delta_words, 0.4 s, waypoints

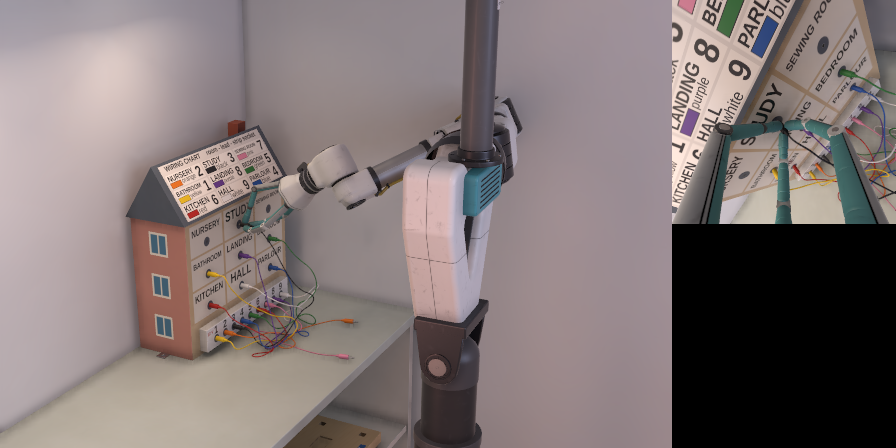R -210 744 2138, -71 60 36, 54 80 -27, 6, tips 0 -10 197, 7 3 199, -10 5 198. Base. Camera 1011, 0 33 94, 100 1 0

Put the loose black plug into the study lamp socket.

R right 2 down 2 near 2 tipaway 1 tipleft 1 close 1t500499500i501500500m500500500 B500500500
